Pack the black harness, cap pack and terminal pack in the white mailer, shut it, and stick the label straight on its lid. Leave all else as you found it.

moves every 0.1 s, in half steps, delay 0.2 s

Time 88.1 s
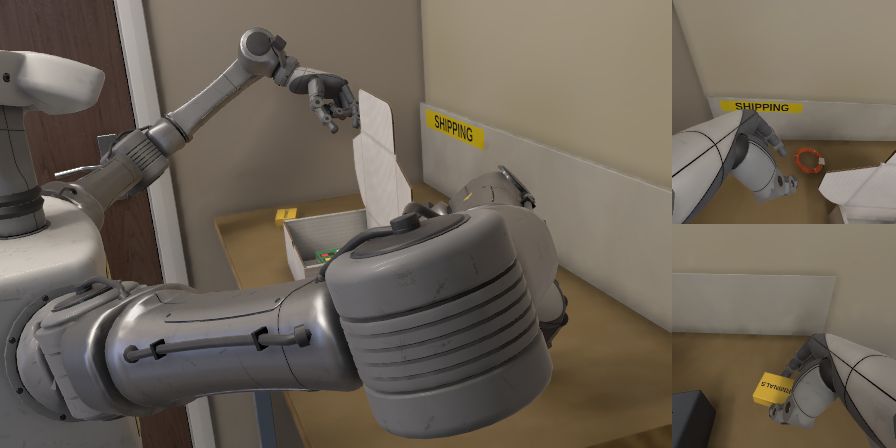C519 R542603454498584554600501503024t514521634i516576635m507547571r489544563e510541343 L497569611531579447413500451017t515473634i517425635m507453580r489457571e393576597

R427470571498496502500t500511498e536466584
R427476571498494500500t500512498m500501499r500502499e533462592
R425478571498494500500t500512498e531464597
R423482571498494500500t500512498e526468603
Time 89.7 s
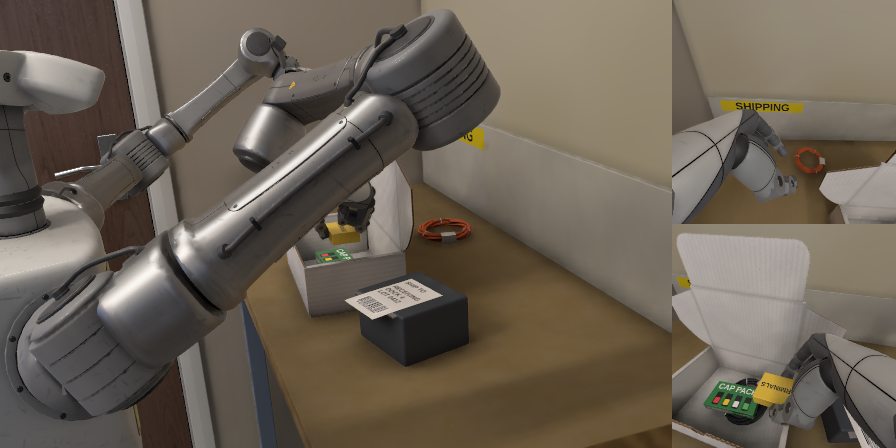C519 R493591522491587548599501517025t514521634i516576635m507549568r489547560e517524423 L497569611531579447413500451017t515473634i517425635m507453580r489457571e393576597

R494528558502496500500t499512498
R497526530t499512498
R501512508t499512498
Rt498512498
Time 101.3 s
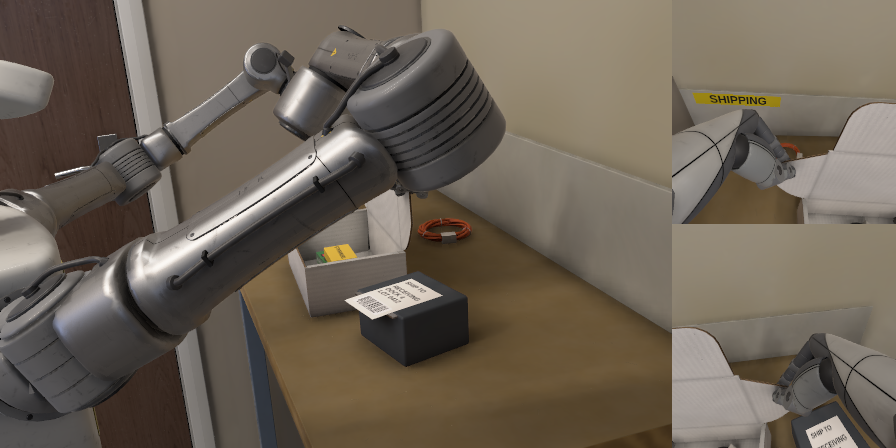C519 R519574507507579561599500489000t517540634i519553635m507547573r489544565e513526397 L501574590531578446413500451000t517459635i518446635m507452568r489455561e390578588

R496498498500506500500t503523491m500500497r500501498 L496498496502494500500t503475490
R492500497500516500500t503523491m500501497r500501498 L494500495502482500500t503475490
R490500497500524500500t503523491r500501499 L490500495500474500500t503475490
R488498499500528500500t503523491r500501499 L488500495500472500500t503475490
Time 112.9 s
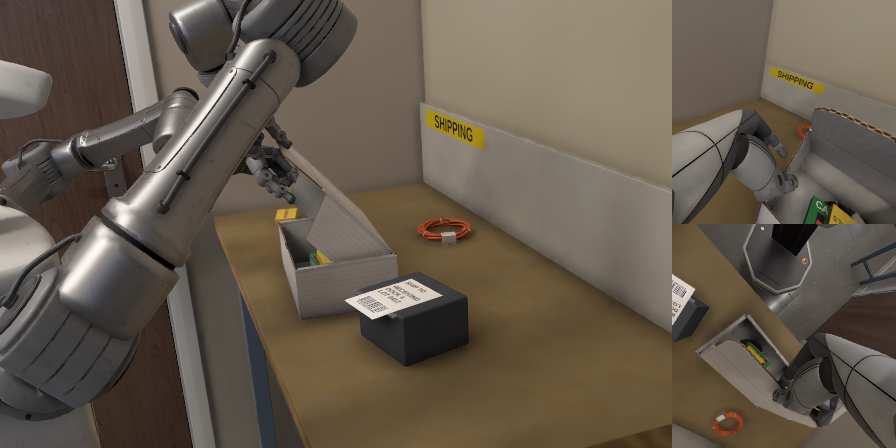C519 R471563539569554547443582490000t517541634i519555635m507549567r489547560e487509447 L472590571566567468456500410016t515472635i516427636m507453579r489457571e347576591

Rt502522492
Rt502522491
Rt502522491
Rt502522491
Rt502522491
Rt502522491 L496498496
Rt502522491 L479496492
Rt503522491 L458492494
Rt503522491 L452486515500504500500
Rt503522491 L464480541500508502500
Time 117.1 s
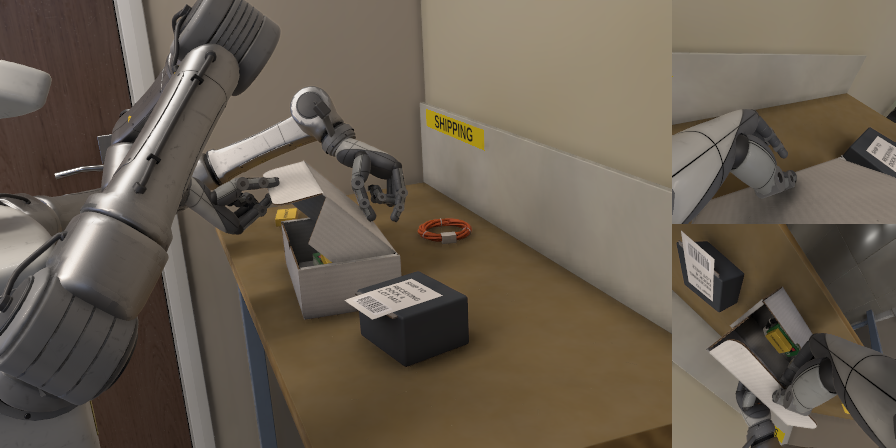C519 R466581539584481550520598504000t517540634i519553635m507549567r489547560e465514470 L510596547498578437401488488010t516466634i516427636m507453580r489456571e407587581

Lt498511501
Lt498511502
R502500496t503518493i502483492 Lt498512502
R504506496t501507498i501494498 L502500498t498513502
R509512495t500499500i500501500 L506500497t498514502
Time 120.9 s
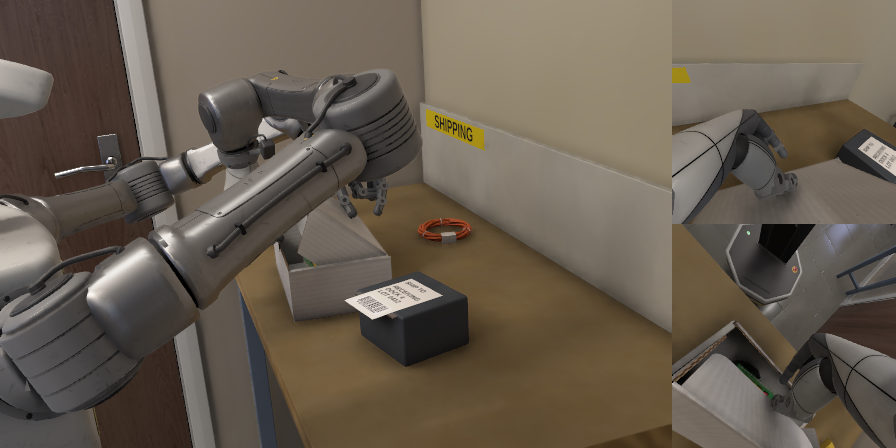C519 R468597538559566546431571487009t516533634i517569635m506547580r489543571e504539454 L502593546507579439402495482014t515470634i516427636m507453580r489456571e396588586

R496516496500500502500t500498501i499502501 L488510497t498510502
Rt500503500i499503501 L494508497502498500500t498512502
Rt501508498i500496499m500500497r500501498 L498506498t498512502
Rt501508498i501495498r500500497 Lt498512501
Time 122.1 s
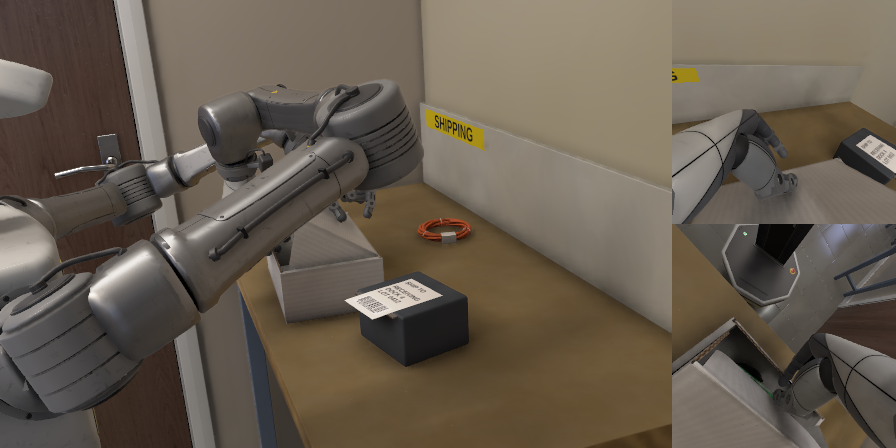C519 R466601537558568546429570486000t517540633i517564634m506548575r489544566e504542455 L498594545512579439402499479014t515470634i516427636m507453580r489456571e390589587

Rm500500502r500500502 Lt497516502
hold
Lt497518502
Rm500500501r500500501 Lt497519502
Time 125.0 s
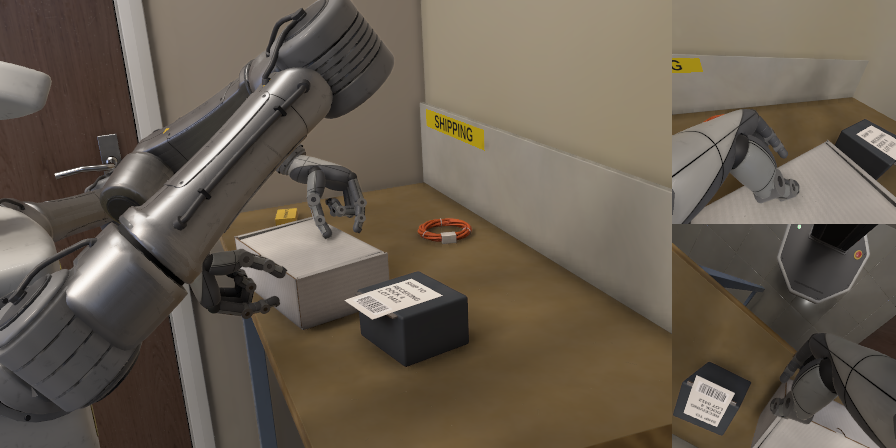C519 R469601486589530535471595491014t515529635i517572635m507547580r489544571e496518446 L493600544514579440403499476020t514476635i516427636m507453580r489456571e384593589

R564520436495510485500 L465464551493502507500t500501500
R560514466497508490500 L455474566491502511500
R547508489 L455482568491502513500
R526504497 L463488555493502511500
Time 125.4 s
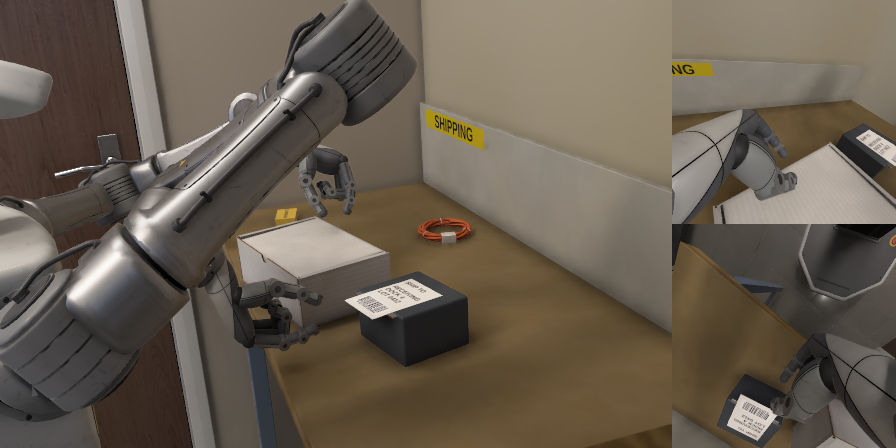C519 R482605471593521529481598491014t515529635i517572635m507547580r489544571e500519439 L489592552511577437403495477013t515470634i516427636m507453580r489456571e382589590

L474490536495502508500
L486494517498502504500
L496498504
hold
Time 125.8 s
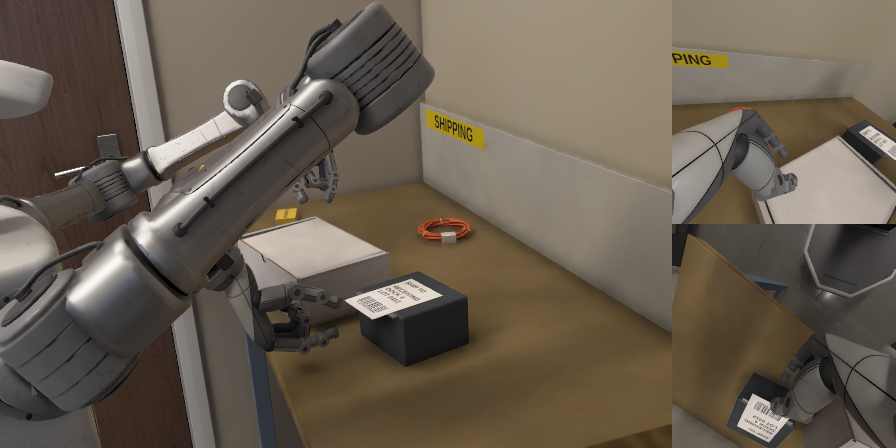C519 R487606471594521528481598490014t515529635i517572635m507547580r489544571e504521434 L482590562506574433403487478014t515471634i516427636m507453580r489456571e377588591

hold
hold
hold
R498500500
hold
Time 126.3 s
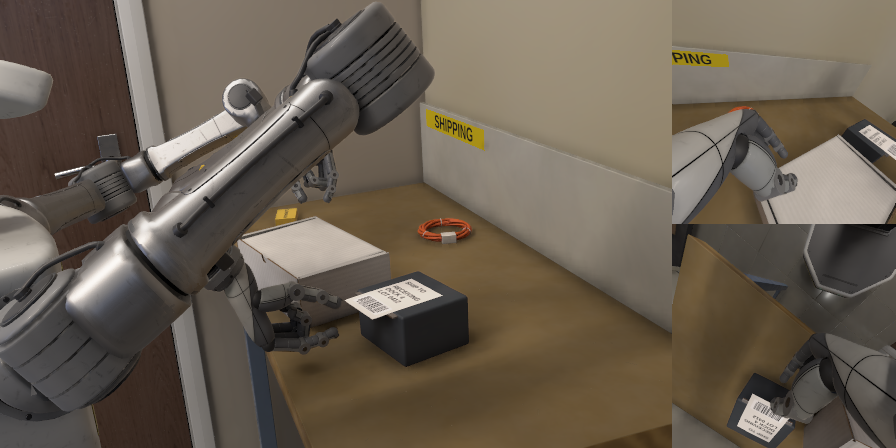C519 R487606471594521528481598490014t515529635i517572635m507547580r489544571e504521434 L481590563505574433403487478014t515471634i516427636m507453580r489456571e377588591

hold
hold
R514498505t501503500i500497500
R529498513t501505500i500495500
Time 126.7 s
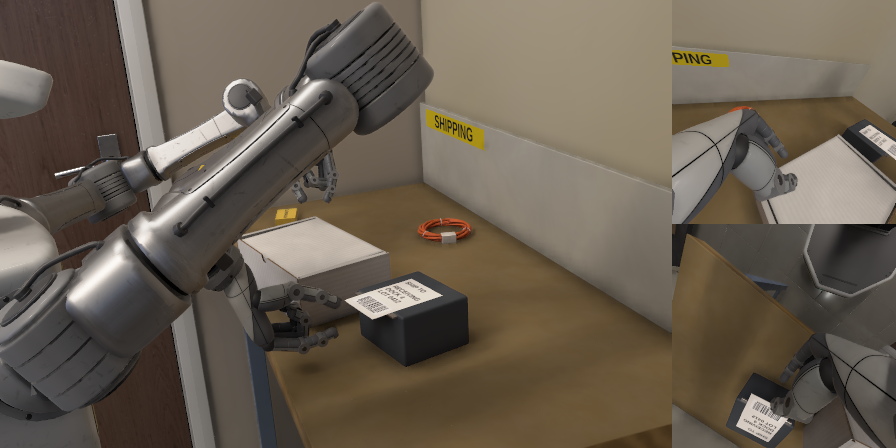C519 R487606471594521528481598490014t515529635i517572635m507547580r489544571e504521435 L481590563505574433403487478014t515471634i516427636m507453580r489456571e377587591

R535500515t501505500i500495500e513504473
R533500513t501505500i500495500
R529498513t501505500i501495500
R525498512t501505500i501494500
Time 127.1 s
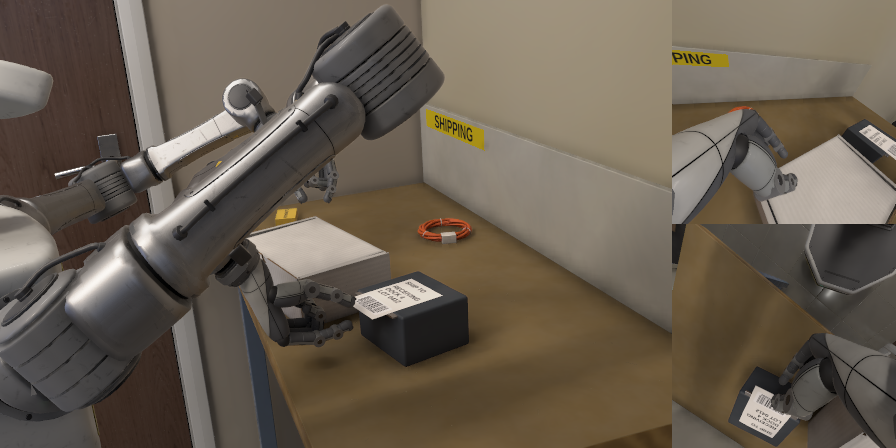C519 R493606474594521527481598490007t516534635i517567636m507547580r489544571e506522431 L482590562505574433403487478014t515471634i516427636m507453580r489456571e377588591

R514498505t501505500i501494500
R504498500t501505500i500494500
R500498498500500498500t501505500i500494500
Rt501505500
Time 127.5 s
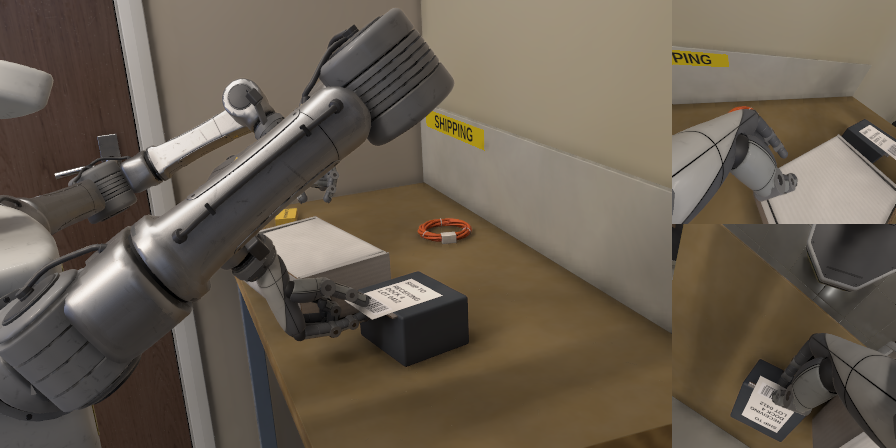C519 R497606476594521527481598490000t517540635i518560636m507547580r489544571e508522427 L481590563505574433403487478014t515471634i516427636m507453580r489456571e377588591

R498500498500500500500t500503499i500496499
Rt500506497i501492497m500500498r500500499
Rt501510496i502488496m500500496r500500497
Rt501512496i502489496
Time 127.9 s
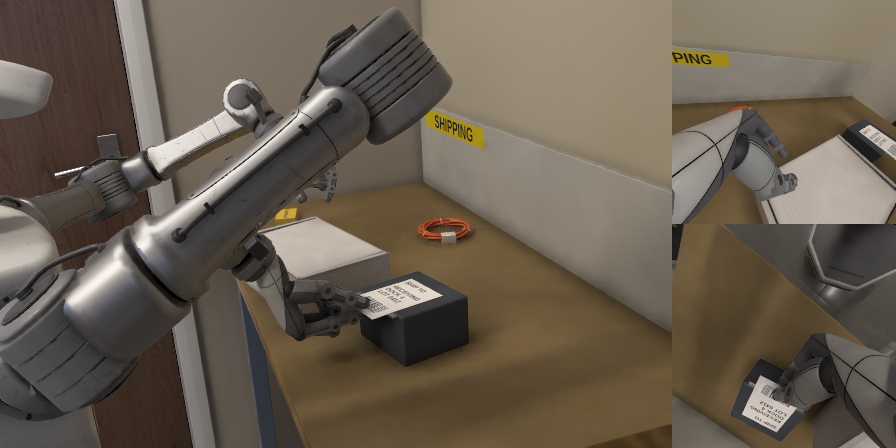C519 R497606476594520527482598490000t517543635i518557636m507547580r489544571e508522428 L481590563505574433403487478014t515471634i516427636m507453580r489456571e377588591

R498496496t501512496m500500497r500500497
R496482498t501512496m500500497r500500497
R494468499t501511496m500500497r500500497
R490454503t501511496m500500497r500500497
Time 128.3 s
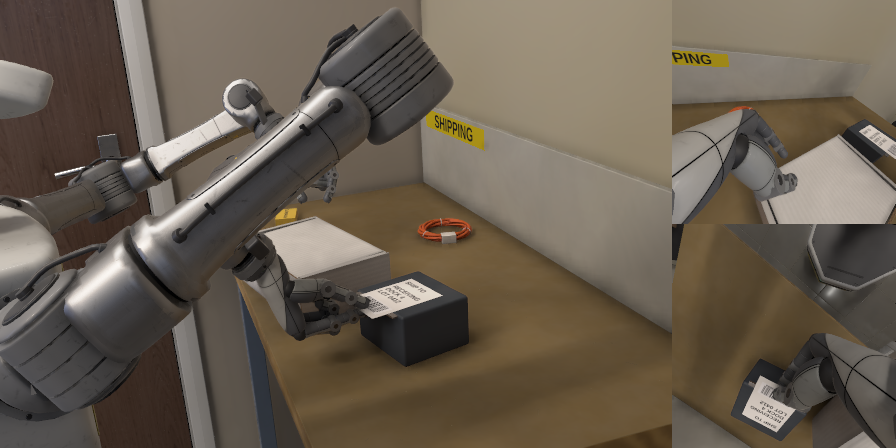C519 R497606476594520528482598490000t517544634i518555636m507547576r489544568e508522428 L481590563505574433403487478014t515471634i516427636m507453580r489456571e377588591

R487446513t501511496m500500497r500501497e481470488
R479442534e473468507
R468442557498498500500t501511496m500500497r500501497e467472531
R458454576e462482559
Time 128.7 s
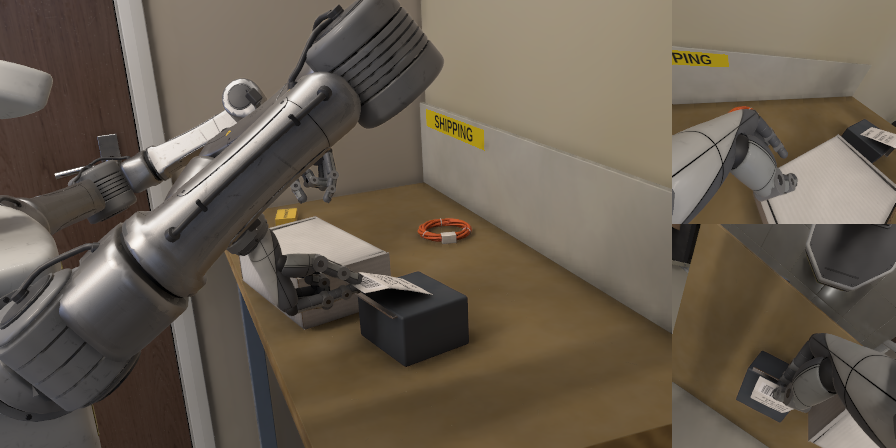C519 R494594480594521527481598490000t517544634i518555635m507547572r489545563e503515425 L481590562505574433403487478014t515471634i516427636m507453580r489456571e377588591

R455466590t501511496m500501497r500501498e460492577
R452478598500498500500e458500584
R452484598e456506584
R452490598e454510582
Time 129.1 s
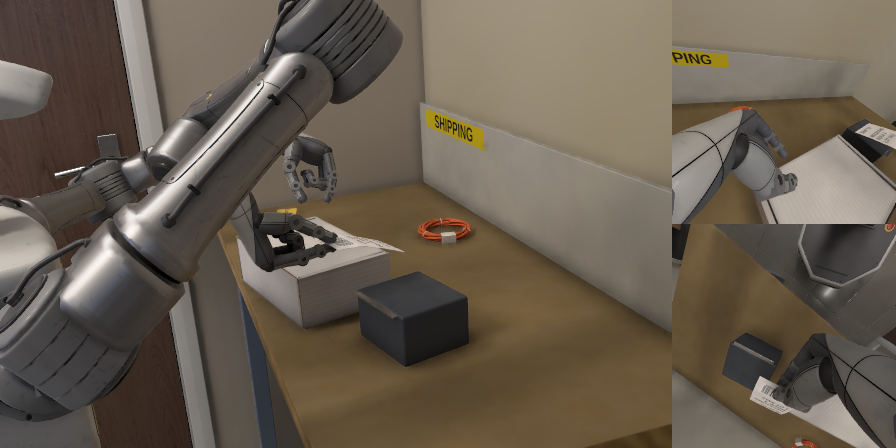C519 R486587496594521528481598488000t517544634i518555635m507548569r489546561e497513435 L481590563505574433403487478014t515471634i516427636m507453580r489456571e377588591

R452492598504500500500
R449492595
R445494589502498500500
R453504570
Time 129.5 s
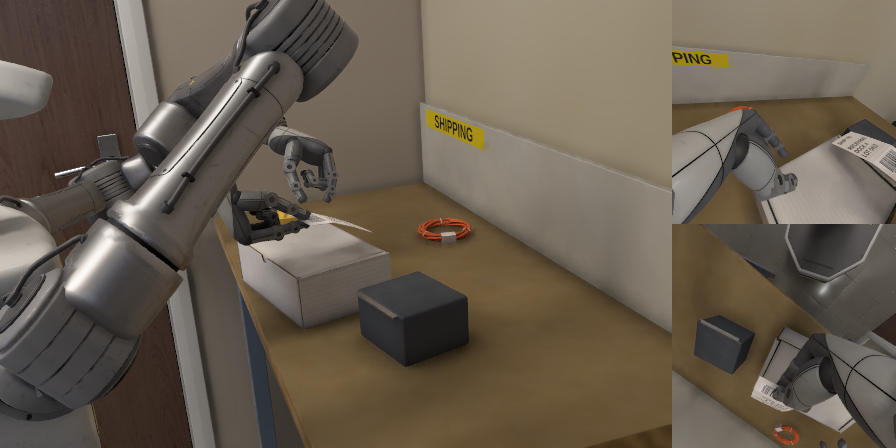C519 R476585517594522527480597489000t517544634i518555635m507548568r489546561e487514453 L481590563505574433403487478014t515471634i516427636m507453580r489456571e377588591

R467514547
R486512523
hold
hold
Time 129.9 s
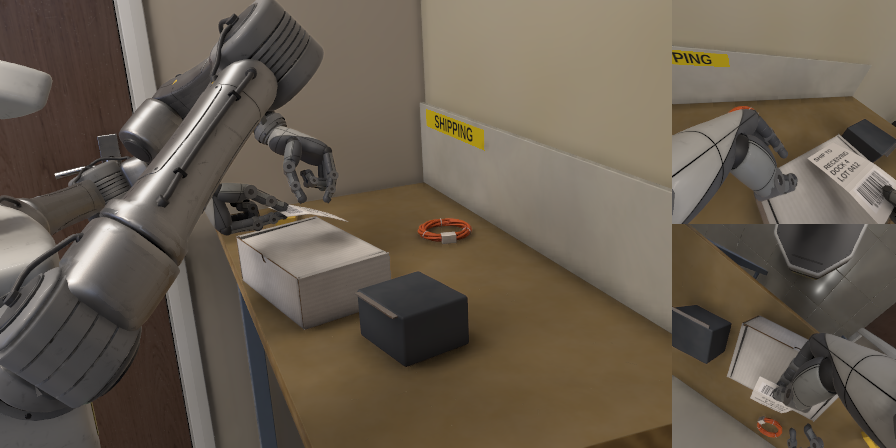C519 R467587532594522528481597489000t517544634i518555635m507548568r489546561e476519467 L481590563505574433403487478014t515471634i516427636m507453580r489456571e377587591

hold
hold
hold
R500516498498500504500 L499498474500504496500
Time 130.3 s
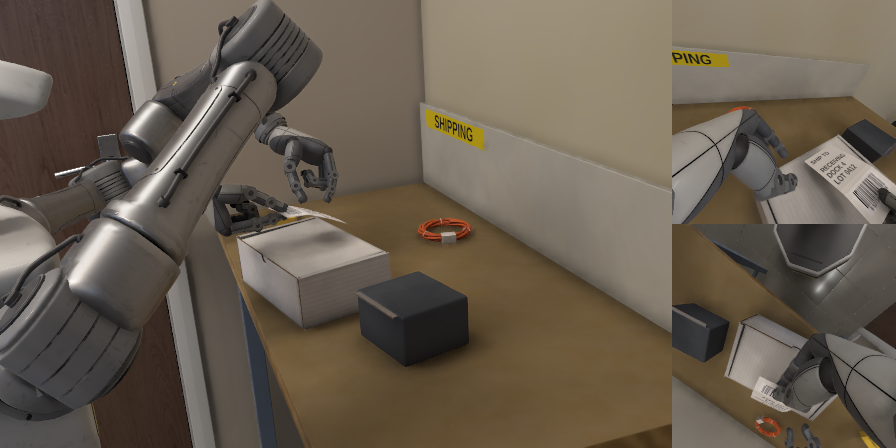C519 R468587532593522528481598489000t517544634i518555635m507548568r489546561e476519467 L481590562505574433403487478014t515471634i516427636m507453580r489456571e377587591

R500532500495502508500 L497498449503506494500
R498534498493502511500 L494498435503508492500
R498528496492500515500 L495498431503510492500
R496522496492500519500 L495502431501510492500
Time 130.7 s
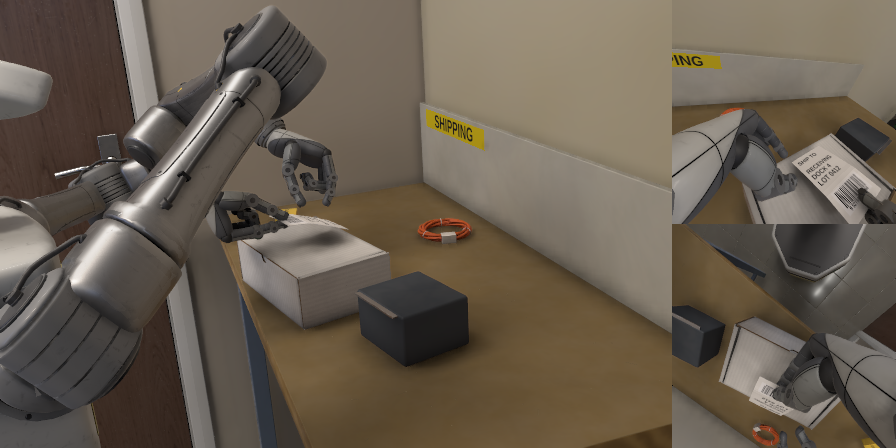C519 R467592532593526527477596487000t517544634i518555635m507548568r489546561e477521468 L481590556505575434402490481014t515471634i516427636m507453580r489456571e377588591

R498520496490500519500 L496508437501508492500
R498518496490500519500 L500522454
R498514498490500517500 L503534470500502498500
R500508498 L504536482
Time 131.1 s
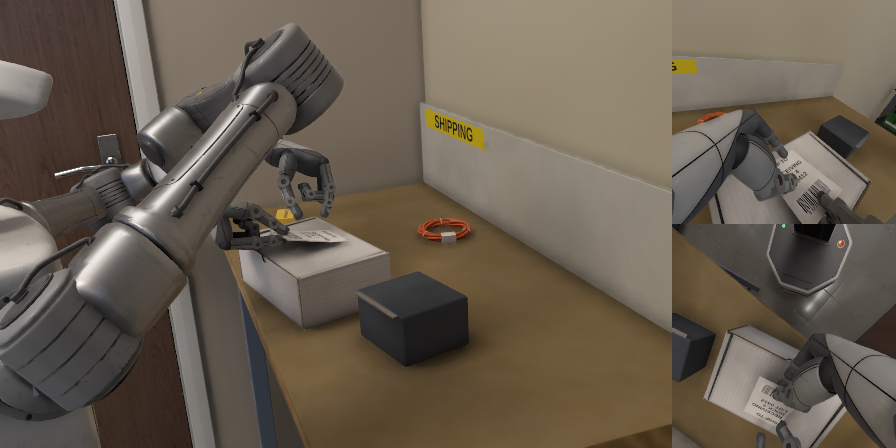C519 R467597531588539525465591480000t517544634i518555635m507548568r489546561e482526468 L480592543505576435401496487014t515471634i516427636m507453580r489456571e377591590

R500502498498500504500 L503530490
L501524494
L500518496
hold
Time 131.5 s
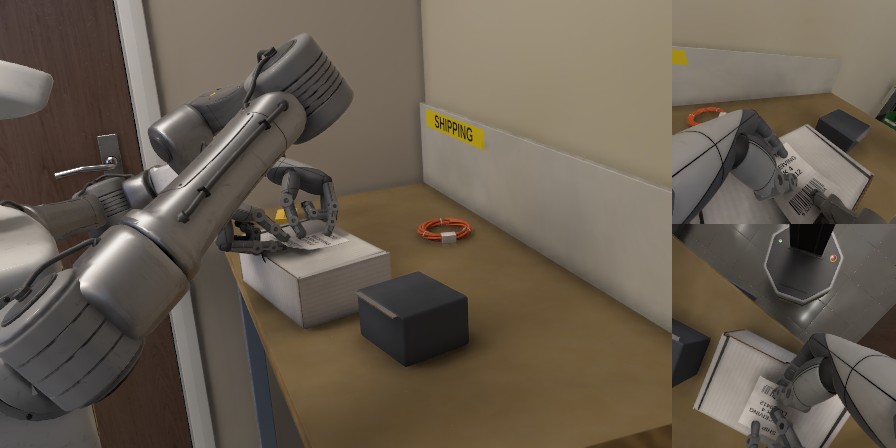C519 R467599532586546523459588477000t517544634i518555635m507548568r489546561e484529468 L481599540505575434401496487014t515471634i516427636m507453580r489456571e377595590

R498498496 L498510498
hold
Lt500500501
Rt501508497i501492497 Lt500501501
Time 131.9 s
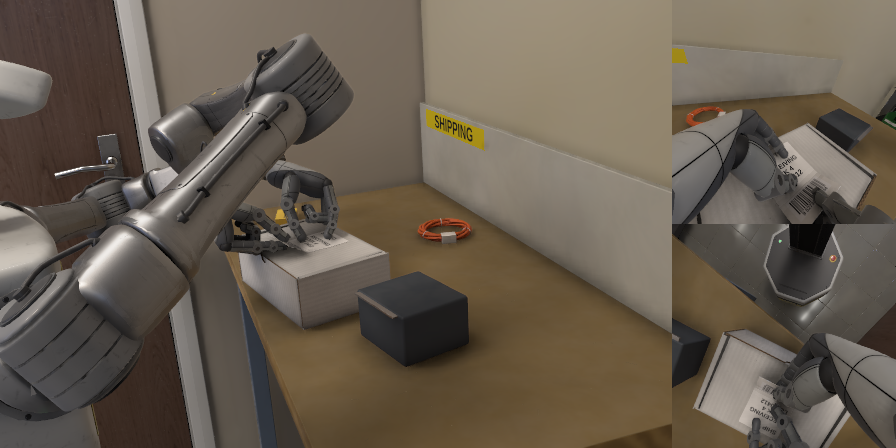C519 R467599531586546523459588477000t517544634i518555636m507548568r489546561e485529468 L481600540506575434401497487014t515471634i517428636m507453580r489456571e376597589

Rt500503499i500497499
Rt500499500i500501500
hold
Rt500499500i500501500 Li499499499
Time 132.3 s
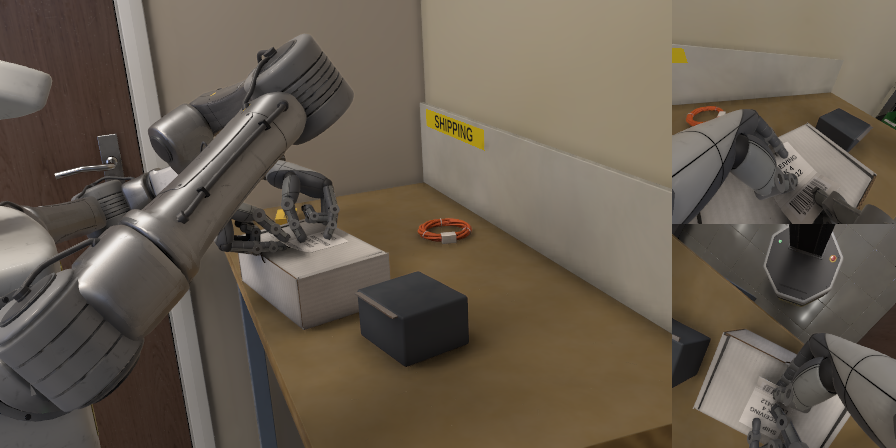C519 R467599531586546523459588477000t517543634i518556636m507548568r489546561e485529468 L481600540506575434401497487014t515471634i517428636m507453580r489456571e376597589

Rt500499500i500501500
Rt500497500i500503500
Rt499493500i499508499m500499503r500499503
Ri499509498m500497505r500499506 Lt500501500
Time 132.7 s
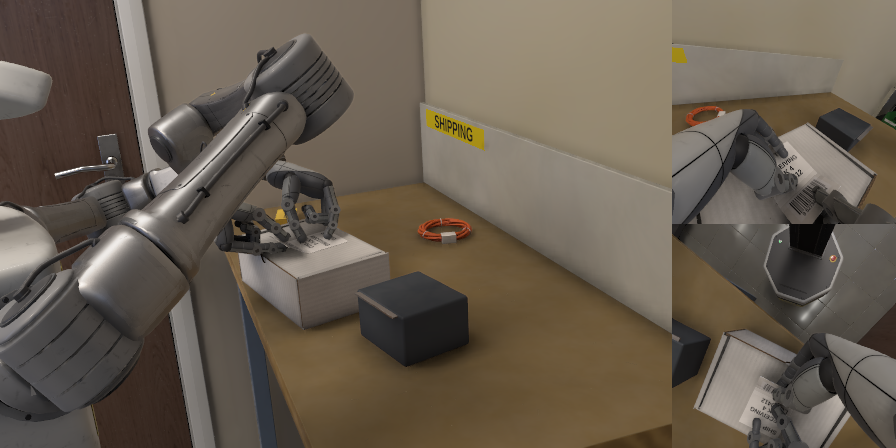C519 R467599531586546523459588477000t517542634i518559636m507548568r489546561e485529468 L481600540506575434401496488014t515471634i517428635m507453580r489456571e377597589

Rt499496500i499508498m500499508r500497507 Lt500497499
Rr500499506 Lt500492498i500504500m500500498r500500498
Ri499507500m500500506r500499504 Lt501488497i501507499m500500496r500500497
Rm500501506r500500503 Lt501490498i501507499r500500497
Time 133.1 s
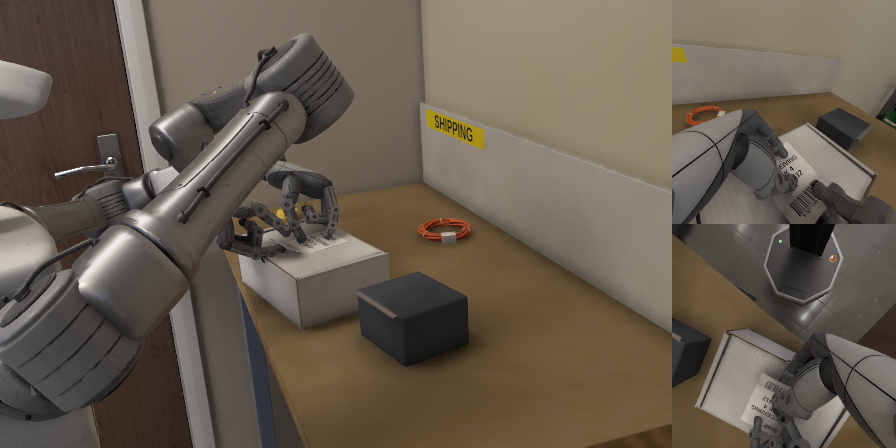C519 R467599531586546523458588477003t516536634i517564634m507546574r489544567e485529468 L481600540506575434401496488014t515471634i517428634m507453580r489456571e376597589

Ri498507502m500501506 Lt499507501i499496501m500500502r500500502
Rm499502506 Lt498510502i498493502m500500502
Ri498507503m499503506 Li497491503m500500502
Rm499504506 L500504498t499507501i498491502m499500502
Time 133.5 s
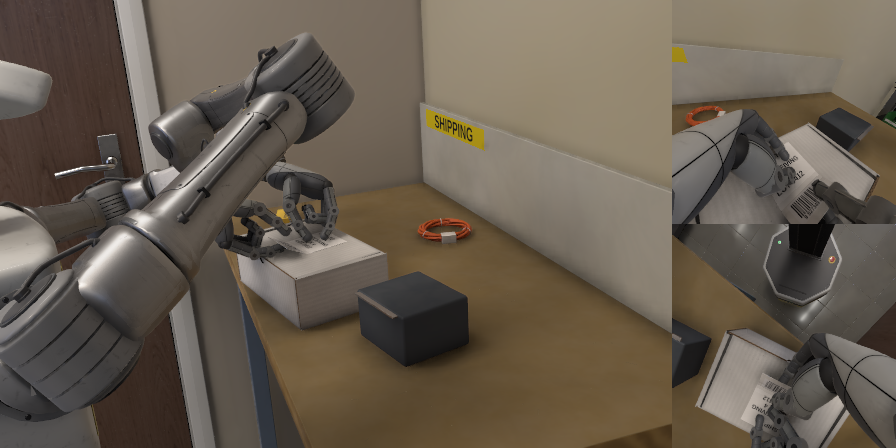C519 R467598531585547523458588477003t516535634i517565634m507544578r489543571e485529468 L481600540506575434401497487005t516464633i518433634m507453578r489457570e376597589

Ri498507502m500504505 Lt499505501i497490502
Ri498508502 Lt500502501i498489502
Rm500502502
Rm500502501 Li497488501
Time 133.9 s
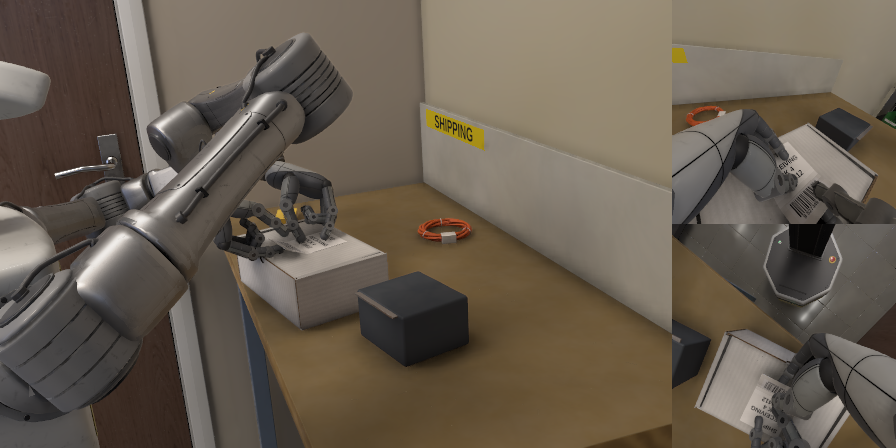C519 R466599531585547523458588477005t516535634i517565635m507549585r489543571e485529468 L481600540506575434401497487013t515472634i517432635m506453580r489456571e376597589

Li497488501
Rm500501499 Li497488501
Rm499500498 Li497488502
R502502500
R500500498m500499498 Lt500500499
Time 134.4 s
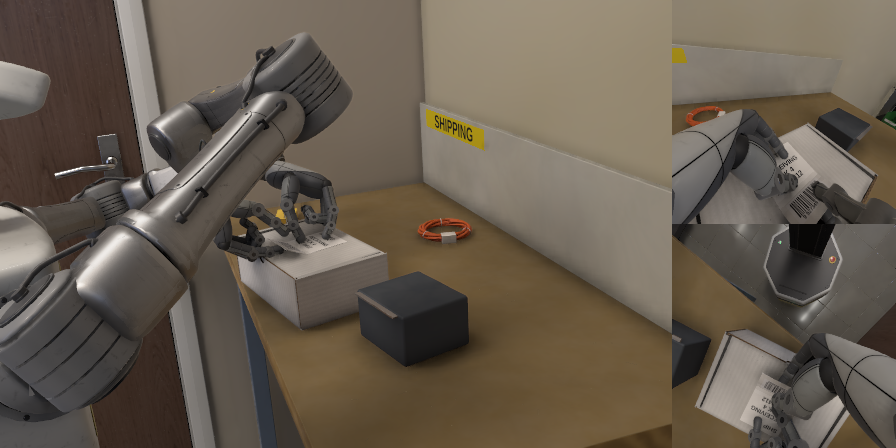C519 R466598531585547523458588477006t516535634i517566636m506550584r489543571e485529468 L481600540506575434401497488015t515472635i516429635m506453581r489456571e376597589

R498498498 Li497488501
R494498495m501499498 Li497487501
R491498493m500499499
R487498491m500499499
R487500489i499504501m500499499 Li497486501
